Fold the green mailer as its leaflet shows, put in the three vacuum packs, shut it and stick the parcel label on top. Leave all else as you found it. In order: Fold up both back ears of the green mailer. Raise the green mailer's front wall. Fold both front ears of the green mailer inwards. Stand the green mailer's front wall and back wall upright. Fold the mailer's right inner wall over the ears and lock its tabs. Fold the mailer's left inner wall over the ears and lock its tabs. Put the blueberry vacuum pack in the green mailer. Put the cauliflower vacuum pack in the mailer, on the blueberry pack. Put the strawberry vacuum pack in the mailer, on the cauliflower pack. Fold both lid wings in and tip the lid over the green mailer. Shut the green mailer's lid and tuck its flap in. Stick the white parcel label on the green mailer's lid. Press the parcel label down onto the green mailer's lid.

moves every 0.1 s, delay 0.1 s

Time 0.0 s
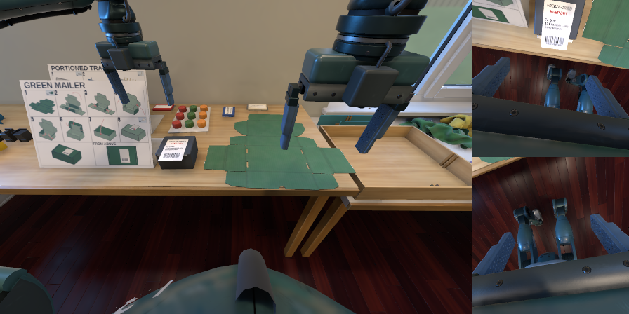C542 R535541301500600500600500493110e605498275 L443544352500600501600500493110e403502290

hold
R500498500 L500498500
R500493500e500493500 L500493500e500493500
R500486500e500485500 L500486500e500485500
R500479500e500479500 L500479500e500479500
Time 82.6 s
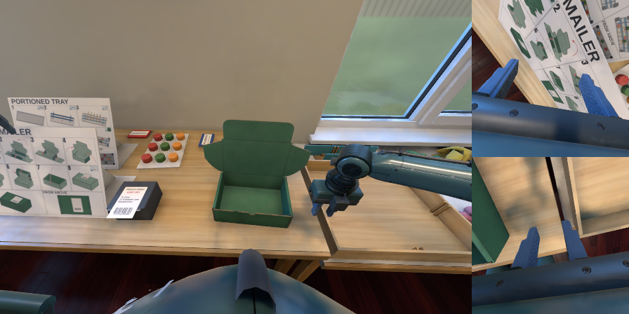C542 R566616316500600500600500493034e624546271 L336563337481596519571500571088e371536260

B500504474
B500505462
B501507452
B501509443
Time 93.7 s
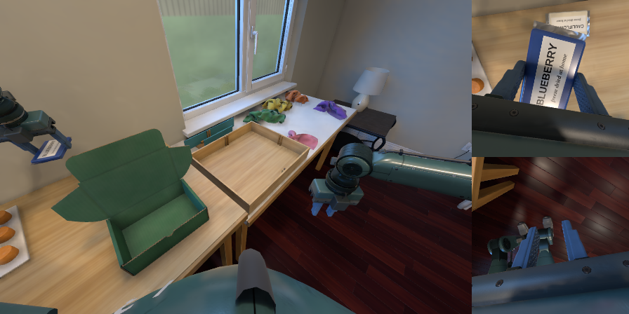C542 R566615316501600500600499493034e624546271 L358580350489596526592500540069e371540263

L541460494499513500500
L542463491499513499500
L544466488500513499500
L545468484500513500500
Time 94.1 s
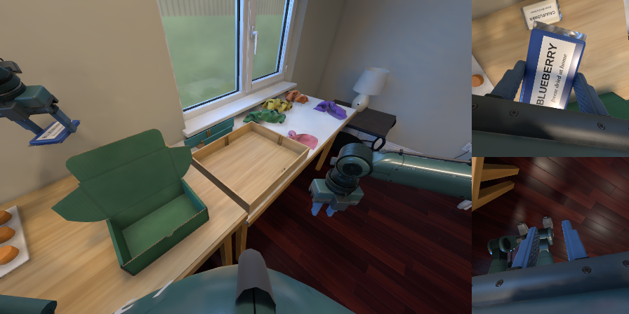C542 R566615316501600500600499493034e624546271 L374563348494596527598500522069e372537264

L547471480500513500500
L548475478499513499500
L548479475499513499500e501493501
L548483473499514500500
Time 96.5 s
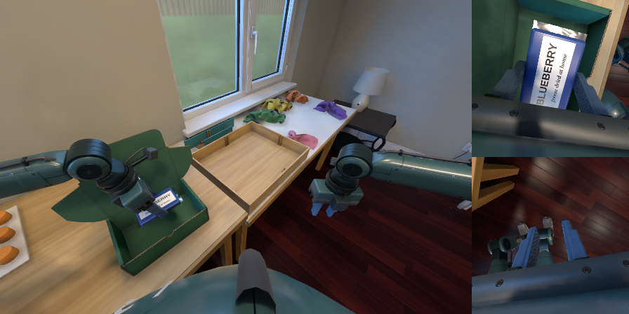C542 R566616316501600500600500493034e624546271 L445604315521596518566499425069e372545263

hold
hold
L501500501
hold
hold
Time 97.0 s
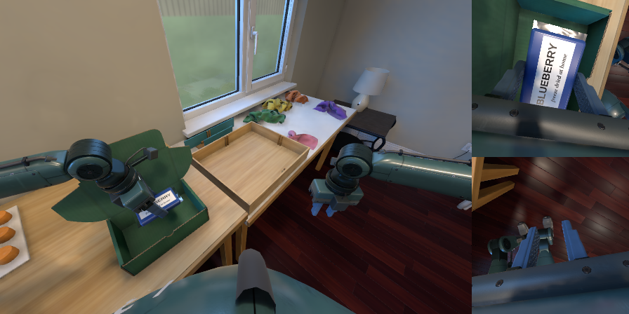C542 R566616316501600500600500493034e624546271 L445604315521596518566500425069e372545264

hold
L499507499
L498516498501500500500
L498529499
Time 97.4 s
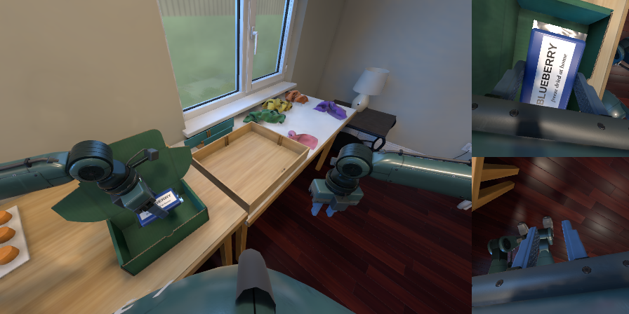C542 R566616316500600500600500493034e624546271 L445606315521596518566500425069e372546264

L500538499
L500544500e504510507
L500542500e505510508
L500531500
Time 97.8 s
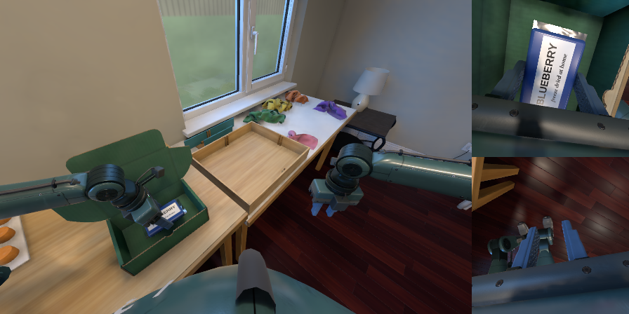C542 R566616316501600500600500493034e624546271 L445622315521596518566500425069e372549265

L500519500
L500509500
L500503500500499500511
hold
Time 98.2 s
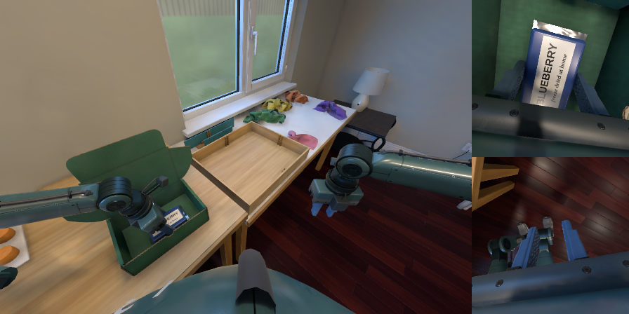C542 R566616316501600500600500493034e624546271 L445630315521596519566500425069e374552266

L500500500
hold
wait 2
L500498500
L500493500
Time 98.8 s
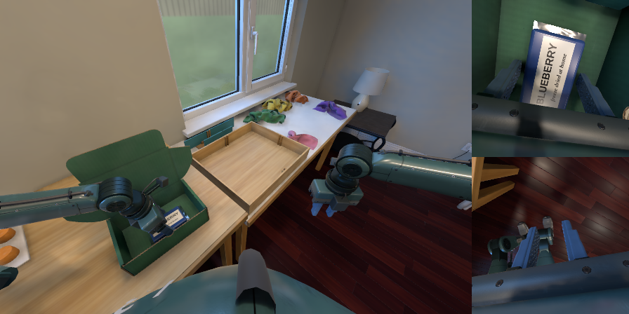C542 R566616316501600500600500493034e624546271 L445630315521596519567500425080e374552267

L500485500
L500471500
L500459500
L499453500
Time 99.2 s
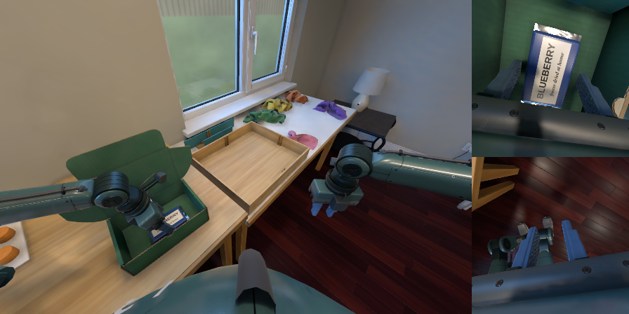C542 R566616316501600500600500493034e624546271 L445623315521596519566500425080e373550265

L501451499500501501480
L504449497501502503500
L508447494502503504500
L508446494503503505500
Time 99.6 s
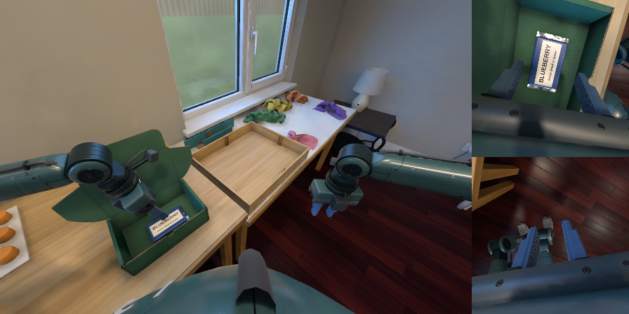C542 R566616316501600500600499493034e624546271 L445603315519596519566502425069e372545263

Re500501500 L506445495503503506500e506484516
L503444497503503506500
L500443500503503506500
L495444504503503506500
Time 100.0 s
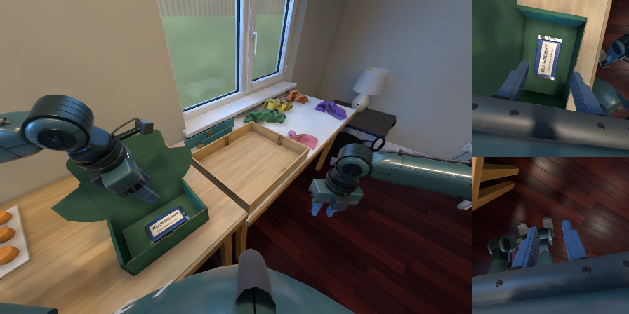C542 R566616316501600500600499493034e624546271 L448579312513596523562510422060e374539269

L489445509503503505500
L481449515503503505500
L474454520504503505500
L466464525504503506500
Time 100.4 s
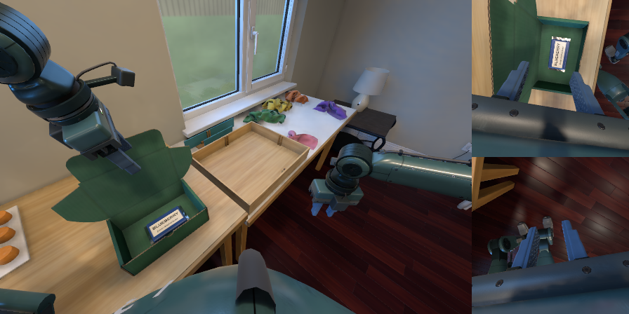C542 R565616316501600500600500493034e624546271 L443556315507596527557518420060e376533273

L460474529504503506500
L455486533504503505500
L453496534504502505500e493504487
L453506535505502505500e493505486
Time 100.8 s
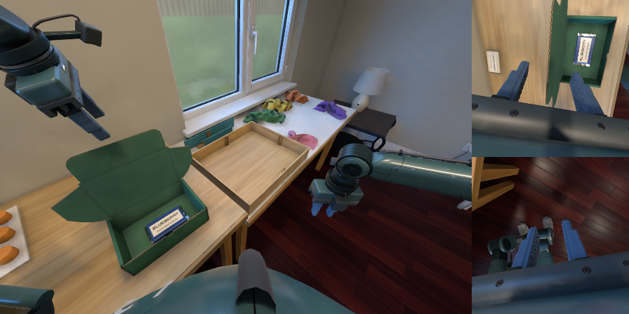C542 R565616316500600500600500493034e624546271 L427545326501595532552527419060e375532271

L454513534505503506500e493506486
L455520533505503506500
L456524533505503505500
L458528532505503505500
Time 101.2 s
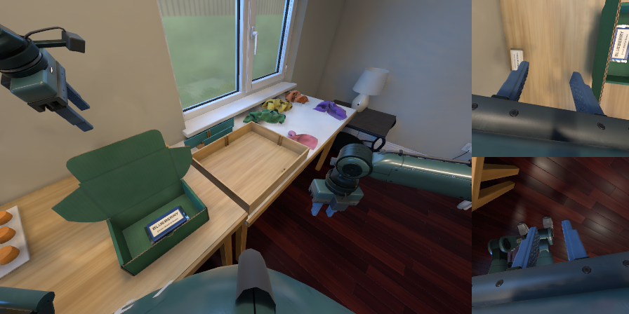C542 R566616316500600500600500493034e624546271 L408549340496593537546535418060e373534266

L459531531505503505500
L461534529506502505500
L462536528506502505500
L464538528505503505500
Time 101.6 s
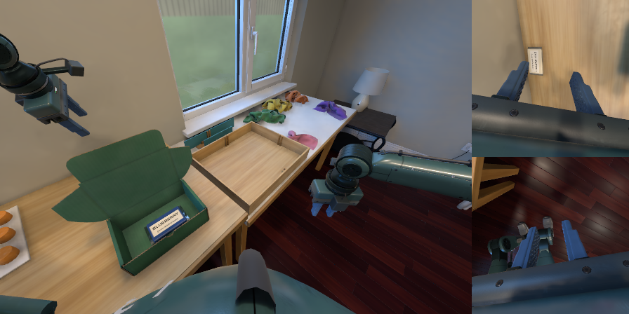C542 R566616316500600500600500493034e624546271 L391561352491590543540543419060e371538263

L465539528505503505500
L466540527506503505500
L467542525506503505500
L468543524506503504500
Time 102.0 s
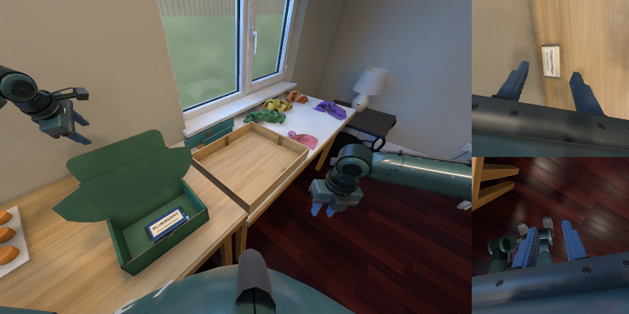C542 R566616316500600500600500493034e624546271 L376577363487586549534551421060e371541263

L470544524505503504500
L470545524506503504500
L471546524506503504500e508510517
L471547523506503504500e511513522
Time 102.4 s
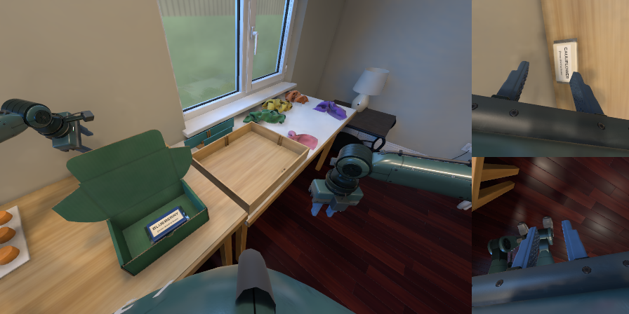C542 R566616316500600500600500493034e624546271 L363594373485581556527558423060e373545267

L473542522506502504500e514518522
L483529512504501503500
L494512504
hold
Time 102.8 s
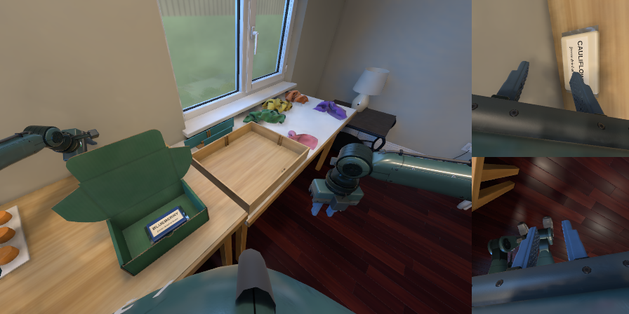C542 R566616316501600500600499493034e624546271 L353610381483577562521564426060e378551275

hold
hold
hold
L502512502
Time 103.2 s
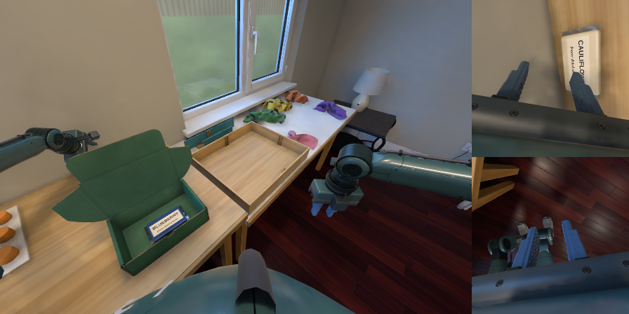C542 R566616316501600500600500493034e624546271 L352611381482576562521565427060e378551275

L503524504
L503528503
L500523501499500500500
L499516499
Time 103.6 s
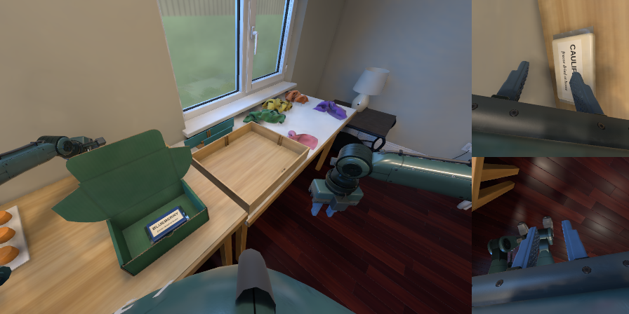C542 R566616316501600500600500493034e624546271 L353619382482576562521565426060e380555278

L501511500
L501508497
L502508493
L504508485
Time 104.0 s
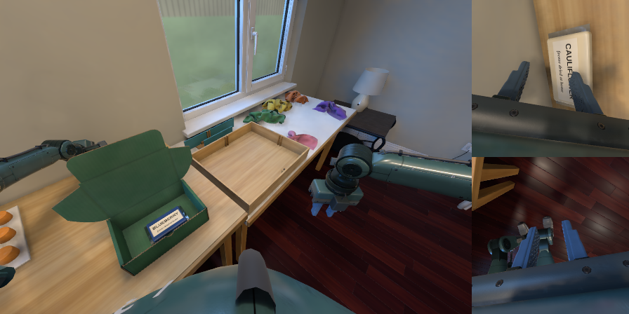C541 R565616316500600500600500493034e623546272 L353621382482576563520565427059e381557279

L506508477
L507508474
L507508472
L507508472
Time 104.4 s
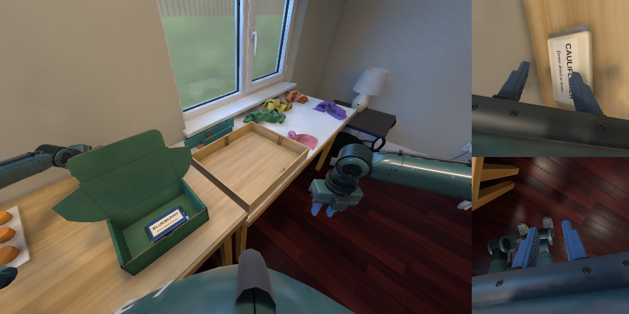C541 R565616316500600500600500493034e623546272 L355621374482576563520565427059e376554271

L507508472
L508507472
L507507472
L507507472
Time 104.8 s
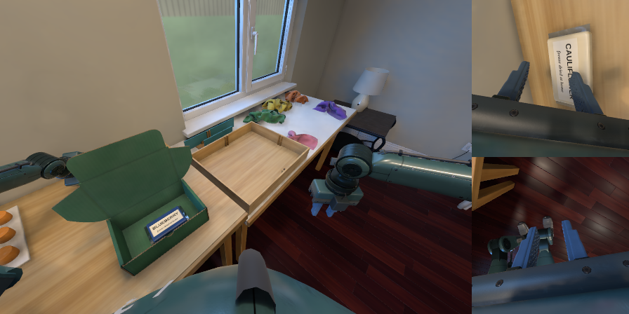C541 R565616316500600500600500493034e623546272 L358621363482576563520565427059e371550262

L507506474
L505501482
L502494491498500498529
L499485498495497494500
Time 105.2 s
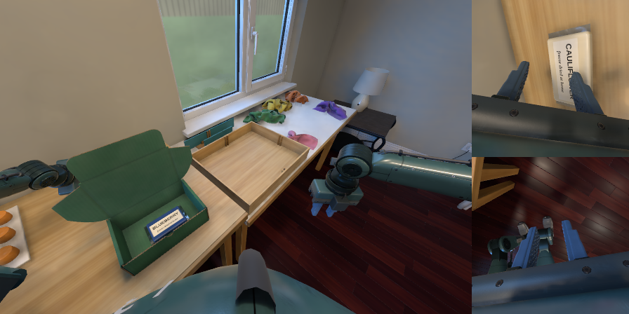C541 R565616316500600500600500493034e624546271 L361621355482577562521564426061e369546254

L498478500490493489500
L499483499482487480500
L501493497475483473500
L503498498474483471500
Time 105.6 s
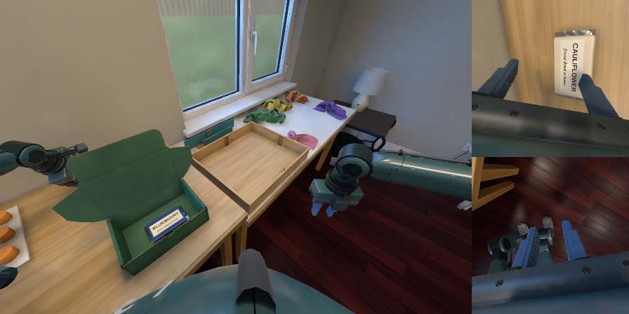C541 R565616316501600500600500493034e624546271 L360615354493589545543543421088e369546256

L504498498477484474500e518507543
L504498498482488480500
L502498499490493489500
hold
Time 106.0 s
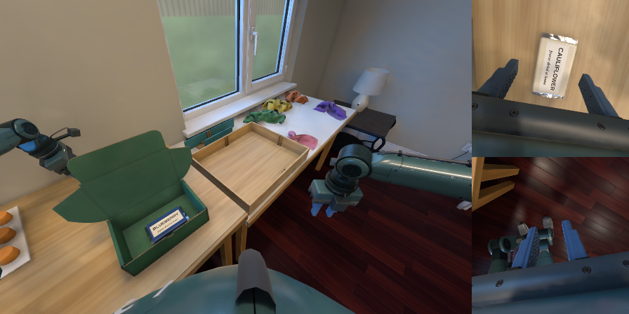C542 R565616316500600500600500493034e624546271 L362614354519597518566501425088e376549272

hold
hold
hold
L499501499
hold
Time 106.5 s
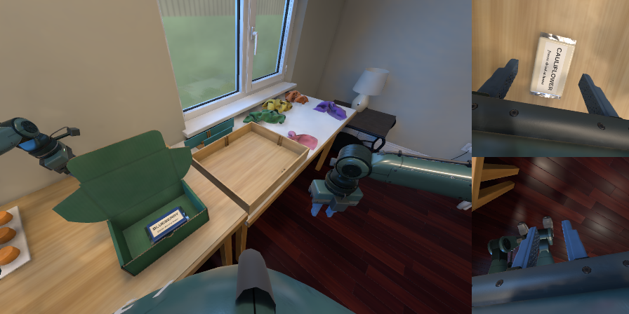C542 R566616316500600500600500493034e624546271 L362614353520597517567500426088e377550274

hold
hold
L501514496
L502528493500499500500
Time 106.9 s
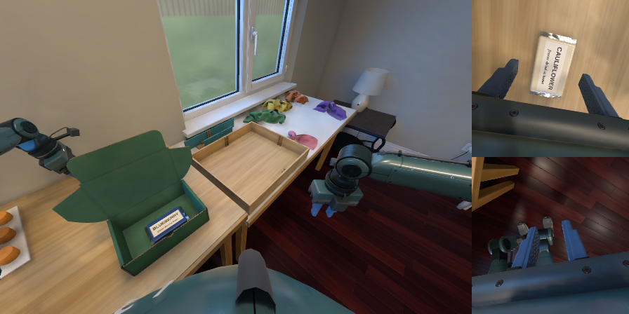C542 R565616316500600500600500493034e624546271 L362614353519597517567500426088e377550274

L502535494
L501532498
L500525500
L499518500500500500475
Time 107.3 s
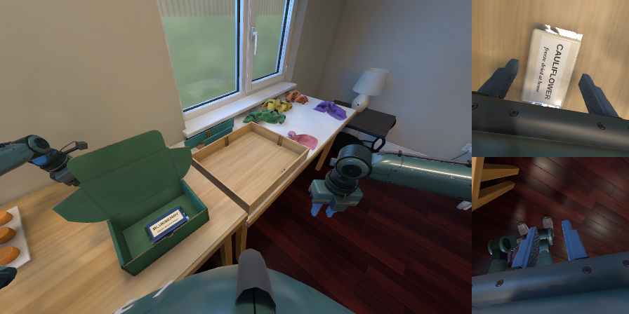C542 R566616316500600500600500493034e624546271 L362628351519597517568500426088e378554274

L500509500
L500504500
hold
hold
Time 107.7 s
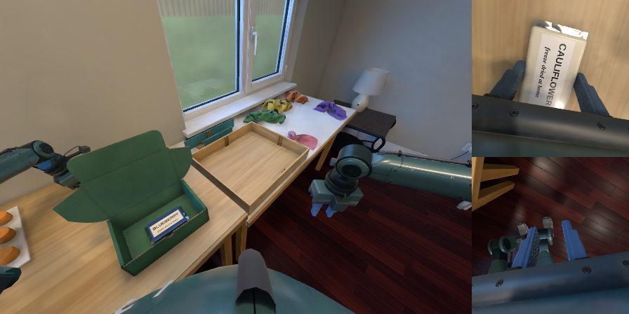C542 R565616316500600500600500493034e624546271 L362631351519597518568500426070e379557275

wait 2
L501502500500500500493
L501500500500500500504
L500494500
L499485500
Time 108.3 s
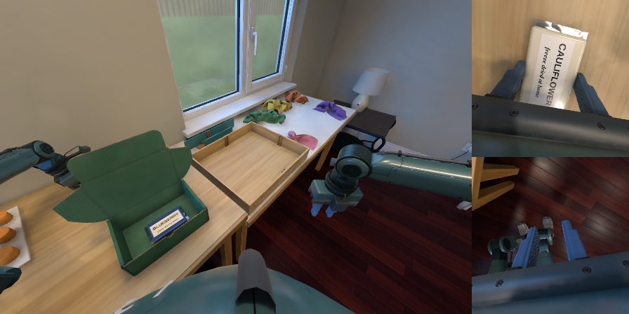C542 R566616316500600500600500493034e624546271 L362631351519597517568500426069e379556275

L500472500
L502461499
L511453498
L521449496
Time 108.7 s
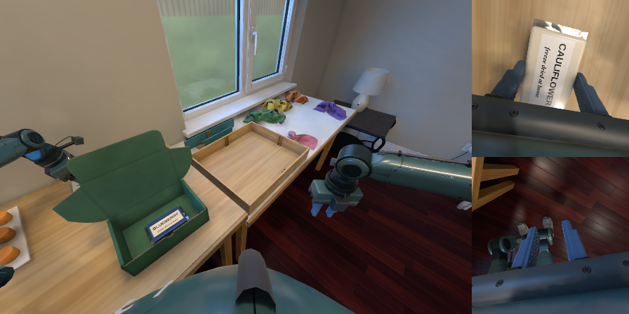C542 R566616316501600500600500493034e624546271 L363619351519597518568500427069e376552272

L528449494500501500500
L529449493
L530450492
Re501500500 L531450492e496486492
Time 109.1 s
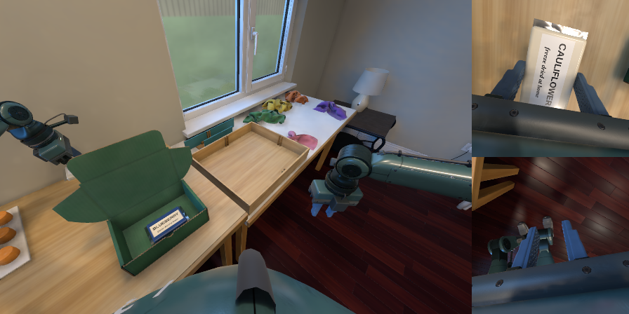C542 R566616316501600500600500493034e624546271 L374597349519597518567501426069e372546265

L532451491
L532452490
L533454489
L534455488
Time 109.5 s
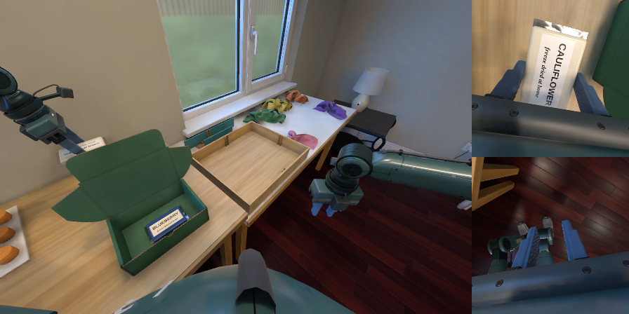C542 R566616316501600500600499493034e624546271 L387577345519597518568501426069e371540262

L536456486499501500500
L537457485
L538459483
L540462481
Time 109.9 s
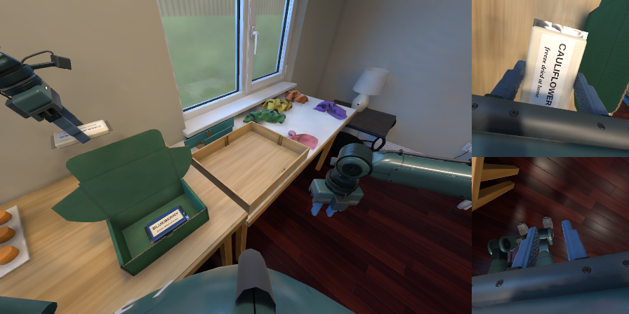C542 R566616316501600500600499493034e624545271 L402558339519597518567500426069e372537264

L542467477
L544472475e504490508
L545480471
L545489468
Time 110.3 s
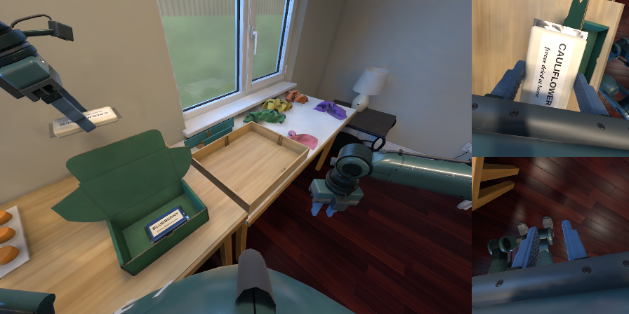C542 R566616316501600500600500493034e624546271 L420545330519597518567501426069e374534268

L543505466
L540519467
L534533469499501499500
L527542473
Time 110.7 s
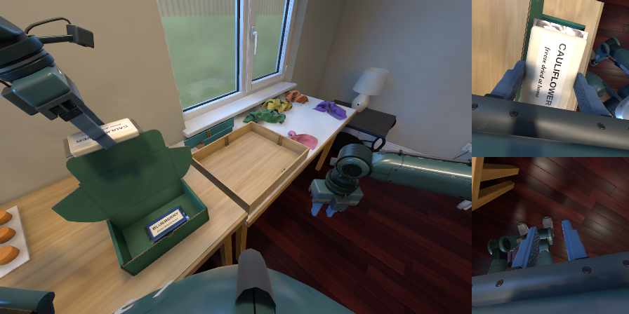C542 R566616316501600500600500493034e624546271 L437549316518597518567501426069e374533269

L520550479
L514555485
L509557491
L505557496
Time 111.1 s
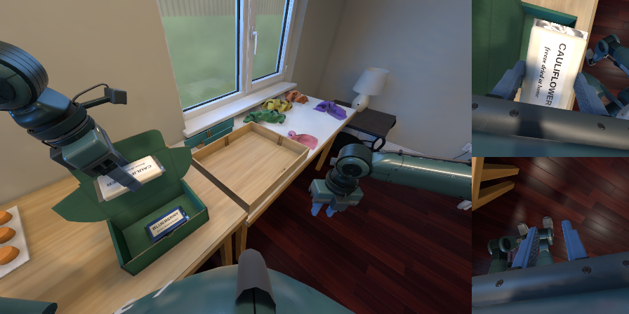C542 R565616316500600500600500493034e624546271 L445570308519597517567500426069e372537265

L502557503
L500556509
L498555517e501510504
L497549521501501500500e503508508
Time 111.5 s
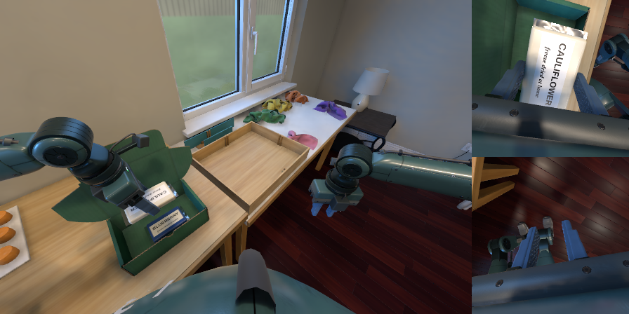C542 R566616316500600500600500493034e624546271 L446594310519597517567500425069e371543262

L497530515
L499511506
hold
hold
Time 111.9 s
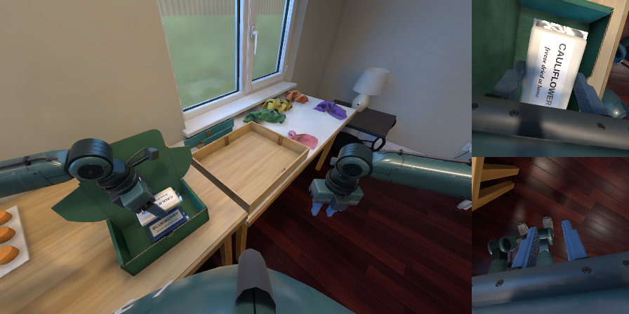C542 R566616316501600500600500493034e624546271 L445604315519597518566501425069e372545264

hold
hold
hold
L500499501
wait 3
L500507499
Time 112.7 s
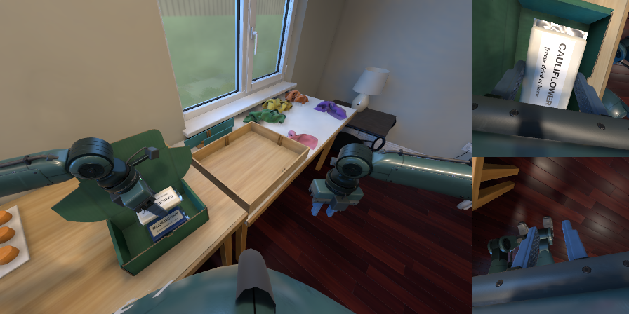C542 R566616316501600500600500493034e624546271 L445604315519597518566501425069e372545265

L500516499499500499500
L500526499
L500532500
L501535500
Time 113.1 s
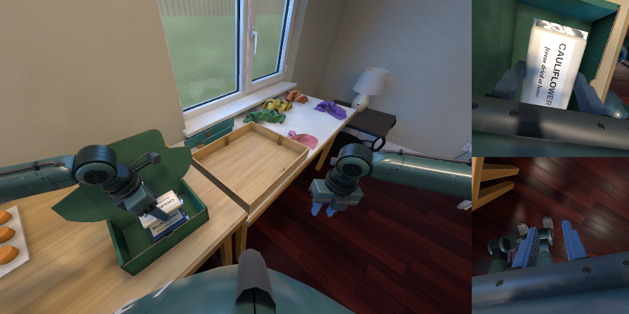C542 R566616316501600500600500493034e624546271 L445610315520597517566499425069e372546265

L501534500
L500527500
L500517500
L500508500
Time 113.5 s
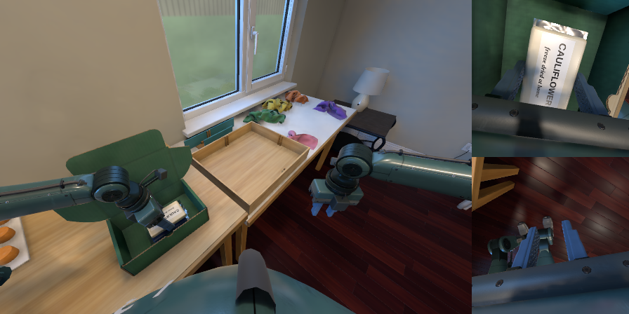C542 R566616316501600500600500493034e624546271 L445624315520597517566499425069e373551267

L500503500500499500511
hold
L500500500
hold
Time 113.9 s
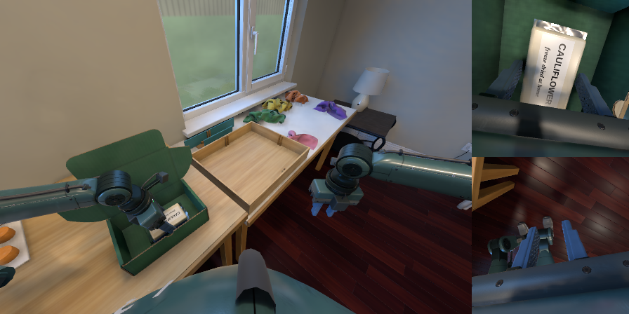C542 R566616316501600500600500493034e624546271 L445626315520597517566500425080e374552267

R500497499500500500540
R499479492500500500540
R497460485500500500540 L500498500
R496450480500500500540 L500493500
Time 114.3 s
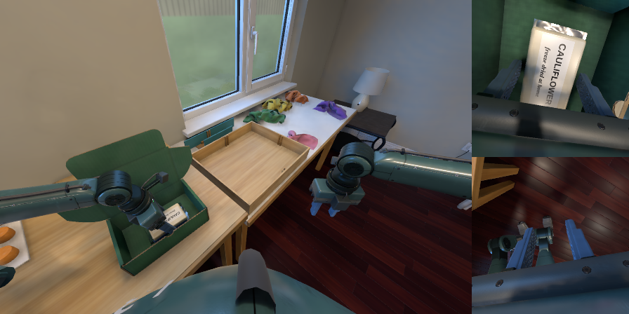C542 R565613315500600500600500494048e624544270 L445626315520597517566500425080e374551267

R496450478500500500539 L500486500
R496450478499501501500 L500475500
R496450478 L500465499
R496450478 L499461500
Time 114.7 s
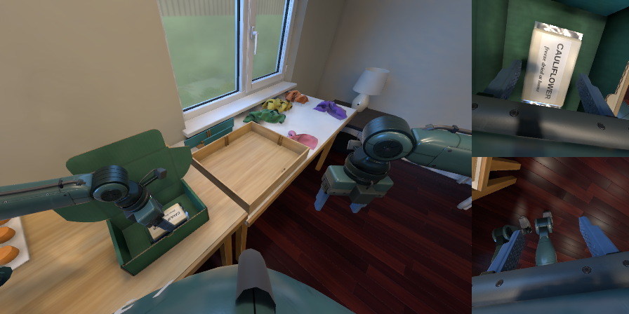C542 R564592306500600501600500493084e627538265 L445620315520597517567499425080e373550266

R496450478e502479493 L500462499500498501500
R496450478 L503465492496486504500
R496453478 L506469484492473506500
R498470486 L509472479490466507500e513494528
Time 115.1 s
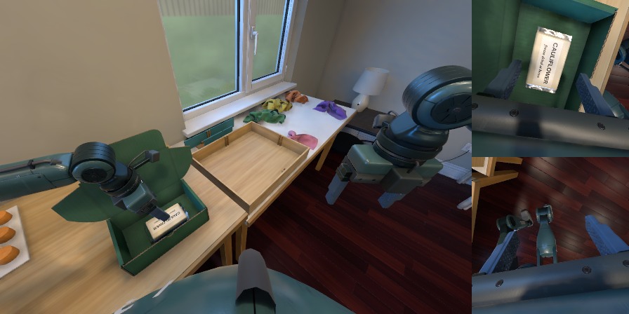C542 R563571297500600501600500493096e628530262 L445604314516597517572500431080e373546266

R499489495 L510473477489465506500
L511473476488464505500
L511475477488466503500
L507484485492478502500
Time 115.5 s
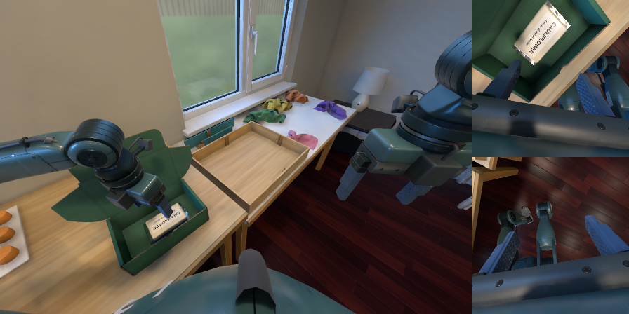C542 R562564293500600500600500493096e628527262 L449592305502600506597499474080e377543276

L503494494
hold
hold
hold
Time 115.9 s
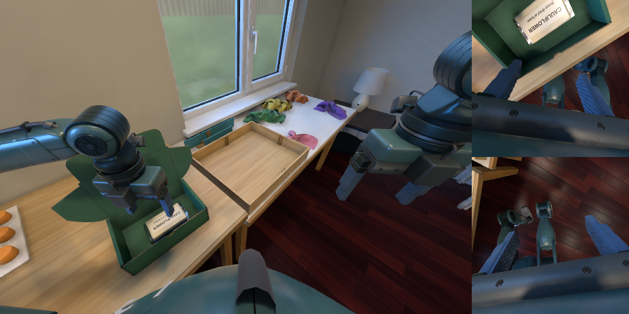C542 R562564293500600500600500493096e628527262 L451588301500600500600500493080e380542280

hold
L500501500
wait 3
B500500502
B500502506
